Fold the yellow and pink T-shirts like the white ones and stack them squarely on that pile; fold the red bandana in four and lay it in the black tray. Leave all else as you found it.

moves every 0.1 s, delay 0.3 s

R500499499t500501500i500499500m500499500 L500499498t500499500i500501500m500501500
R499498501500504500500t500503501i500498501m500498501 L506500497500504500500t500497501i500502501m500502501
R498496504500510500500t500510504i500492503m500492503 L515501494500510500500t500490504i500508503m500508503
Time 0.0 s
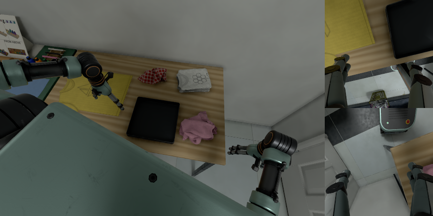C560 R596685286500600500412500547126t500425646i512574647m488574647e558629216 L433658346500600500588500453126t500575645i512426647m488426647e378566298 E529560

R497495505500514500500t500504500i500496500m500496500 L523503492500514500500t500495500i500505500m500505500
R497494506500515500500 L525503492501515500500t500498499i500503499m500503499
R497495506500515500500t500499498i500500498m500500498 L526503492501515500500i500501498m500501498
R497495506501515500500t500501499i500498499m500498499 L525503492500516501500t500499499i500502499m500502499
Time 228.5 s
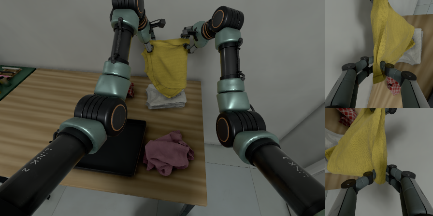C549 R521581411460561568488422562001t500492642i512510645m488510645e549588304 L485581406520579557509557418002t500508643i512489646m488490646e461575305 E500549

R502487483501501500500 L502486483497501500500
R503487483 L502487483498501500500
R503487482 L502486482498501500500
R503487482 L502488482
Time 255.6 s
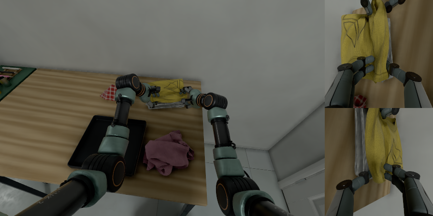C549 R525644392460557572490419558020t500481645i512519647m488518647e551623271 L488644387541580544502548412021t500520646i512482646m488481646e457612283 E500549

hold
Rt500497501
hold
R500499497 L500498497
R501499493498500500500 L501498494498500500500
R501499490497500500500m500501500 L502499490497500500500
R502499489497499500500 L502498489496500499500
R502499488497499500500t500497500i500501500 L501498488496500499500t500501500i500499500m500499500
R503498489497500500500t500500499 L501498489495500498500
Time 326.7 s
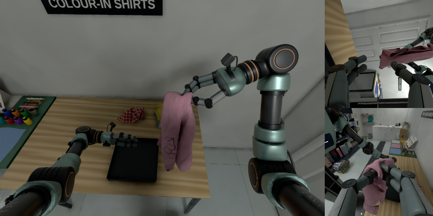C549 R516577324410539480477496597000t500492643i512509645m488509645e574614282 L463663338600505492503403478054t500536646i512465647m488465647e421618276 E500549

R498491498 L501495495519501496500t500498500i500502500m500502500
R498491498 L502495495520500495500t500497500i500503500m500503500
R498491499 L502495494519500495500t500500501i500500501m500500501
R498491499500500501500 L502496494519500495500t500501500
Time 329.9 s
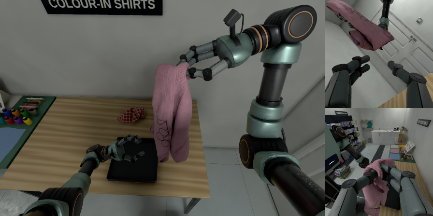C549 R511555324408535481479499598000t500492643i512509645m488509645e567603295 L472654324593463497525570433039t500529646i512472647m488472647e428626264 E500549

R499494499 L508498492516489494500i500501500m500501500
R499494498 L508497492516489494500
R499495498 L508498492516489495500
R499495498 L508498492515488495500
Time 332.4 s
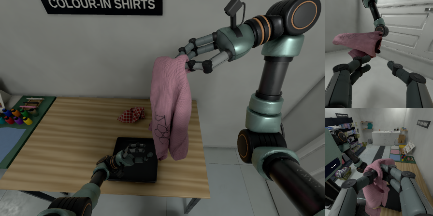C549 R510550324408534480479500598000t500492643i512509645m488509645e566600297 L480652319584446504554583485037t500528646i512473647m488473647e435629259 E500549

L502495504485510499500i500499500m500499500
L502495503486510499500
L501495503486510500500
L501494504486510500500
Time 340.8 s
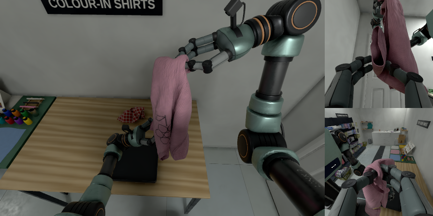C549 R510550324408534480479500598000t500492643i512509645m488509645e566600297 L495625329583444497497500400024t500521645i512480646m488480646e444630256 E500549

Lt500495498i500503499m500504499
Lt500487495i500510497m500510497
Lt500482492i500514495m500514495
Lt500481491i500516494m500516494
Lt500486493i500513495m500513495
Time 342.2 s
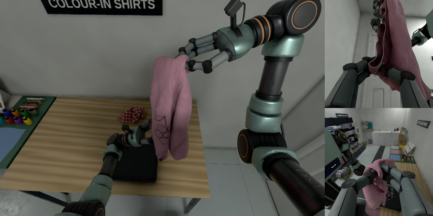C549 R510550324408534480479500598000t500492643i512509645m488509645e566600297 L495625329583444497497500400000t500504640i512493644m488493644e444630256 E500549

hold
Lm500516492
Lt500483491
hold
Lt500483490
Lm500517492
Lt500483490i500516492
hold
R501499502 L498495498497502502500
R504499508500502500500 L495487498492504505500
R507499512500504500500 L492481497488506507500
R508499513500505500500 L492479497486506507500
R507499514500505500500 L493479497486505507500
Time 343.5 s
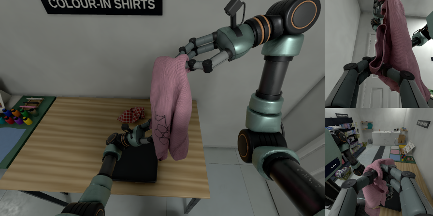C549 R510550325408534480479500598000t500492643i512509645m488509645e566599297 L495624329584446497495497400000t500503641i512493644m488493645e444630255 E500549

R507499514500504500500 L493479498486505507500
R507499514500504499500 L492479498486505506500
R506500514499505499500i500483492 L492480498486504505500
R506500514499505499500 L493480498486504505500
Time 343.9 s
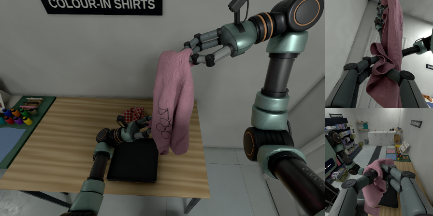C549 R513550332407534486486500599000t500492643i512509645m488510645e569598298 L492616329589455500488476404000t500503641i512493644m488493645e440632250 E500549

R506500512500504499500 L493481497486504505500
R506500512500504499500m500482491 L493481497485505505500
R505500512500505500500 L494481498485504504500
R505500513500505500500 L494480499484504504500
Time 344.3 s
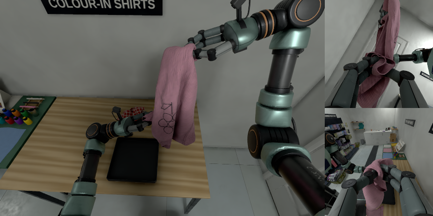C549 R516551339407536492492502600000t500492643i512509645m488510645e572596299 L489608328593463503485456411000t500503641i512493644m488493645e436632247 E500549

R504500512500504499500 L494481498483504504500
R504500512500504499500 L493482498483504504500
R503500511500504499500 L493482498483504504500
R503501511500505499500 L494482498483504504500
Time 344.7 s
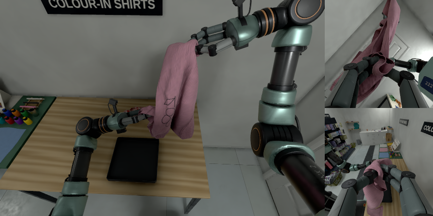C549 R518551344407536497497502600000t500492643i512509645m488510645e574595299 L487602328595469504484439423000t500503641i512493644m488493645e431632246 E500549

R503501511500505499500 L494482498482504504500
R503502511500504499500 L494482498482504504500
R503502510500504498500 L495483499483503504500
R503503511500504498500 L495482499483503504500
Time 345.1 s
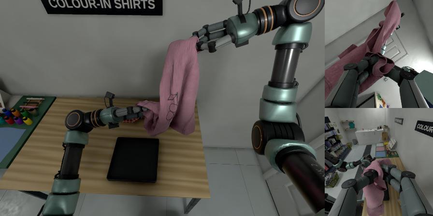C549 R520552350407538503504502600000t500492643i512509645m488510645e574593300 L484594328597477506484419444000t500503641i512493644m488493645e426631248 E500549

R503504510500504499500 L494482498484502504500
R502504510500504499500 L494483498484502504500
R502504510500505498500 L495484498484501504500
R502504510501505498500 L495483499484501504500
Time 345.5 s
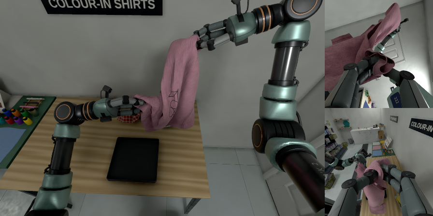C549 R521554356409540508510502600000t500492643i512509645m488510646e574592301 L482587328599485506487407467000t500503641i512493644m488493645e420629251 E500549

R503505509501504499500 L495483499484501504500
R503506509500504499500 L495483498484500504500
R503507510500504498500 L495484498484499503500
R502507509500504498500 L495485498484499503500
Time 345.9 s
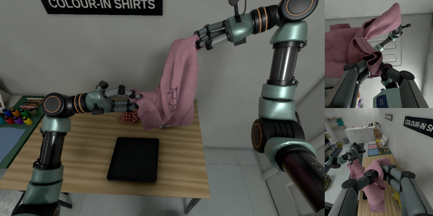C549 R522556360410542514516501599000t500493643i512509645m488510646e574592301 L479581328599492507493401489000t500503641i512493644m488493645e415626255 E500549

R501507509500504498500 L495485498484499503500
R501507508500504498500 L496485498485498503500
R501507508500504498500 L496485499485497503500
R502507508500504498500 L496485499484497503500t500483490
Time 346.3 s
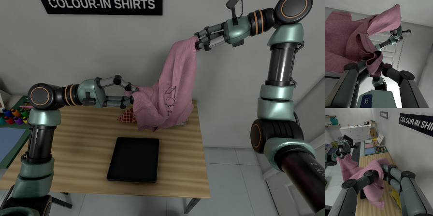C549 R523559365412544519521501598000t500493643i512509645m488510646e573592300 L477575328600499509498401513000t500503641i512494644m488493645e409623258 E500549

R501507508500504498500 L496485498484497503500
R501506506 L497488498487497502500
R500503502500502499500
hold
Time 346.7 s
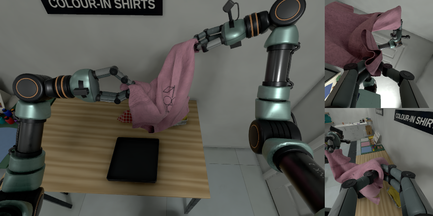C549 R523563369415546524527500596000t500493643i512509645m488510646e572593300 L476569328599506512501406535000t500503641i512494644m488493645e404619262 E500549

L500499498500500500500
hold
hold
hold
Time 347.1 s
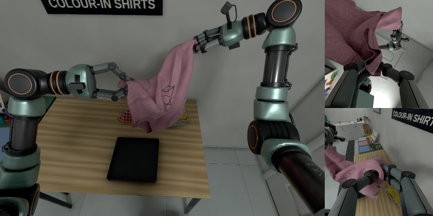C549 R523564371416547526529500596000t500493643i512509645m488510646e572593300 L475567328599508514501410543000t500503641i512494644m488493645e402617264 E500549

hold
hold
hold
hold
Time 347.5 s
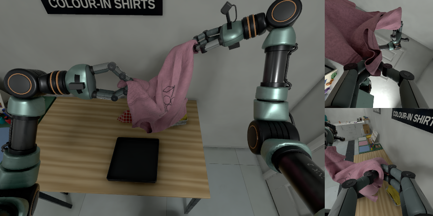C549 R523564371416547526529500596000t500493643i512509645m488510646e571593300 L475567328599508514502410543000t500503641i512494644m488493645e402617264 E500549

hold
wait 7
R499514494500500498500
R497529490499501495500
R495537488499501494500
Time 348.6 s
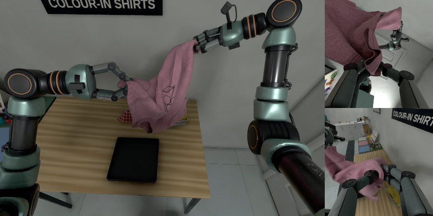C549 R523564371416547526529500596000t500493643i512509645m488510646e571593300 L475567328599508514502410543000t500503641i512494644m488493645e402617264 E500549

R495534489499501495500
R496533489499501495500
R497531489499501495500
R497529490499500495500
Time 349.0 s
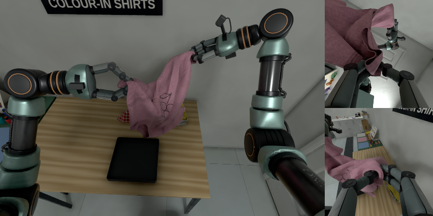C549 R522574368419552526530499595000t500493643i512509645m488510646e570600296 L475567328599508514502410543000t500503641i512494644m488493645e402617264 E500549

R497529491498500495500
R497526491499500496500
R498523492499500497500
R498520493499499497500
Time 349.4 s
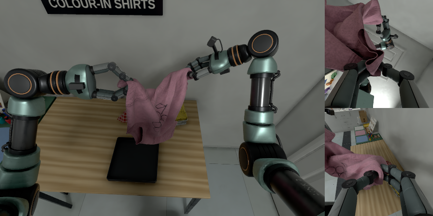C549 R521588364423558526531498595000t500493643i512509645m488510646e567608290 L475567328599508514502410543000t500503641i512494644m488493645e402617264 E500549

R499517493499499498500
R499514494498499498500
R500513494498499498500
R500509495498498499500
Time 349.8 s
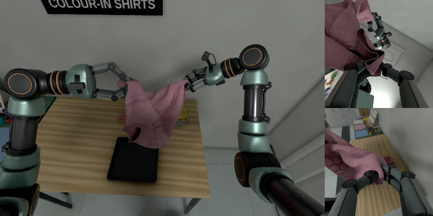C549 R520598362426562525531499595000t500493643i512509645m488510646e564613286 L475567328599508514502410543000t500503641i512494644m488493645e402617264 E500549

R500508496498497500500t500519490i500484493m500484492
R501507497498497500500t500513494i500489496m500488495
R501507497498498500500t500511495i500491496m500490496
R501506497499498500500t500507497i500494497m500493497
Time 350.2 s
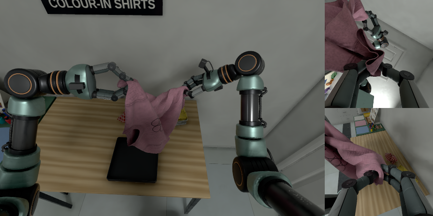C549 R519604360427564522529500596000t500493643i512509645m488510646e563615284 L475567328599508514502410543000t500503641i512494644m488493645e402617264 E500549

R500506497499497500500t500498500i500501500m500500499
R501505497499497501500t500490502i500508501m500508501
R501504497499497501500t500491502i500506501m500506501
R501503497499497502500t500486502i500511501m500511501
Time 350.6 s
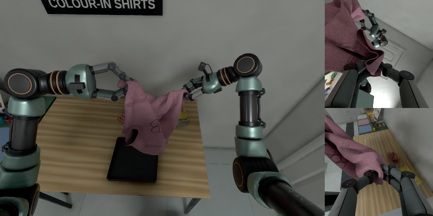C549 R519607359426565518525503597001t500492644i512509645m488510646e564615283 L475567328599508514502410543000t500503641i512494644m488493645e402617264 E500549

R500502497500496502500t500495500i500505500m500504500
R501500496500496502500t500493500i500508500m500507500
R502499496500497502500t500498500i500503500m500503500
R503499496500497503500t500493500i500507500m500507500
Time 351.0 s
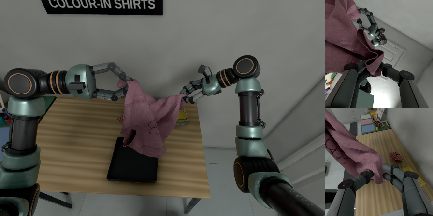C549 R519610358425564513521504598015t500483645i512515646m488516647e564615283 L475567328599508514502410543000t500503641i512494644m488493645e402617264 E500549

R505500495500496504500t500497500i500503500m500504500
R508500495500496504500t500493500i500507500m500507500
R510500495500497504500t500497500i500504500m500503500
R511499494500497505500t500494500i500506500m500506500
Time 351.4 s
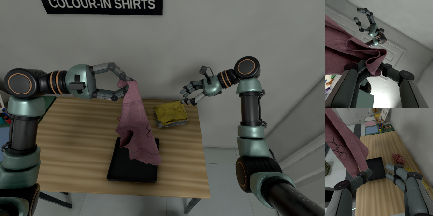C549 R520610357422561509515505599031t500475646i512524647m488523647e566615283 L475567328599508514502410543000t500503641i512494644m488493645e402617264 E500549

R511499493501496505500t500497500i500503500m500503500
R512500493501496505500t500497500i500503500m500504500
R512500492501497506500t500498500i500502500
R513501491501498507500
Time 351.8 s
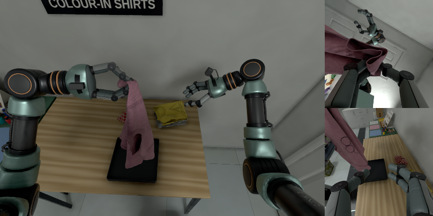C549 R523610356418557505511506599042t500470646i512529647m488529647e571615282 L475567328599508514502410543000t500503641i512494644m488493645e402617264 E500549

R514502489501498507500
R516504486501498507500
R517506485502498508500
R518507483502498508500
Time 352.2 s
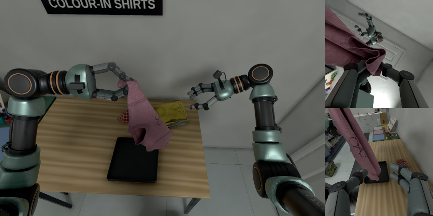C549 R528610352413549502505505600049t500466646i512532647m488533647e578615279 L475567328599508514502410543000t500503641i512494644m488493645e402617264 E500549

R520509482502499509500
R520510480502500509500
R522511478502501510500
R522511477502501510500
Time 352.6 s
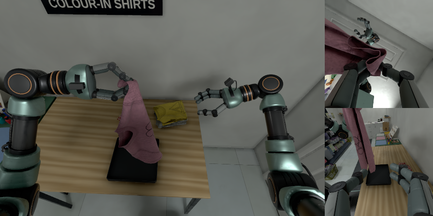C549 R534612348409541500502504600050t500466646i512533647m488533647e587617272 L475567328599508514502410543000t500503641i512494644m488493645e402617264 E500549

R521511479502501509500
R514507486501501506500
R505502494
hold
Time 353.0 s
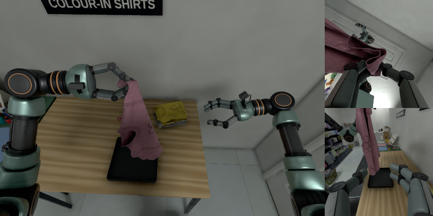C549 R544617339404526502502501600050t500466646i512533647m488533647e597618259 L475567328599508514502410543000t500503641i512494644m488493645e401617264 E500549

hold
hold
hold
hold
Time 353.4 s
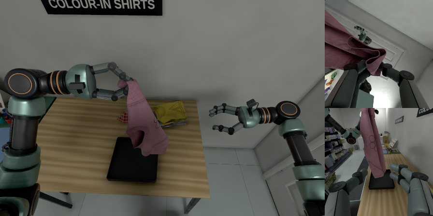C549 R547619336402521503503500600050t500466646i512533647m488533647e601617255 L475567328599508514502410543000t500503641i512494644m488493645e401617264 E500549

hold
hold
hold
hold
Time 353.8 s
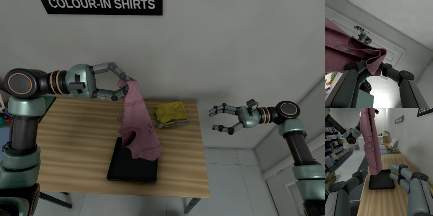C549 R547619336402521503503500600050t500466646i512533647m488533647e601617255 L475567328599508514502410543000t500503641i512494644m488493645e402617264 E500549

hold
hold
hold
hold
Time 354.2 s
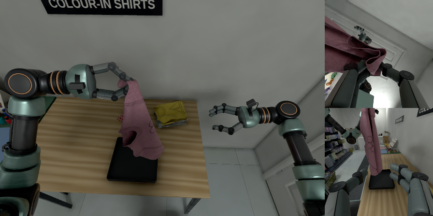C549 R547619336402521503503500600050t500466646i512533647m488533647e601617255 L475567328599508514502410543000t500503641i512494644m488493645e402617264 E500549

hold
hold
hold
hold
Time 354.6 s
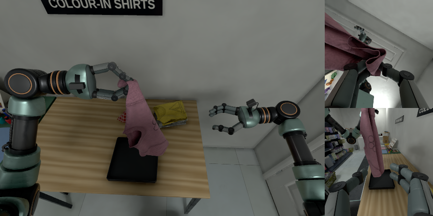C549 R547619336402521503503500600050t500466646i512533647m488533647e601617255 L475567328599508514502410543000t500503641i512494644m488493645e402617264 E500549

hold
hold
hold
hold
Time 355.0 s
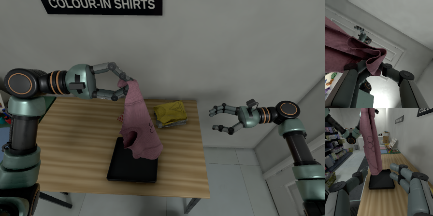C549 R547619336402521503503500600050t500466646i512533647m488533647e601617255 L475567328599508514502410543000t500503641i512494644m488493645e402617264 E500549

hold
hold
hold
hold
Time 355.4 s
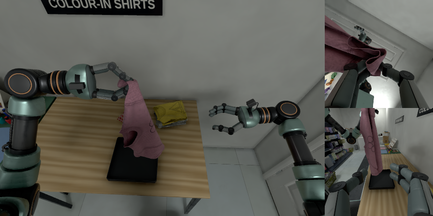C549 R547619336402521503503500600050t500466646i512533647m488533647e601617255 L475567328599508514502410543000t500503641i512494644m488493645e402617264 E500549

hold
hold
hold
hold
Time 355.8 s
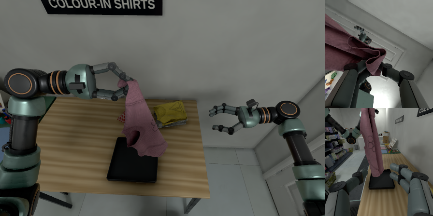C549 R547619336402521503503500600050t500466646i512533647m488533647e601617255 L475567328599508514502410543000t500503641i512494644m488493645e402617264 E500549

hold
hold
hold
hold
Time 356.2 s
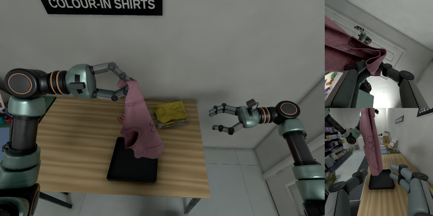C549 R547619336402521503503500600050t500466646i512533647m488533647e601617255 L475567328599508514502410543000t500503641i512494644m488493645e402617264 E500549

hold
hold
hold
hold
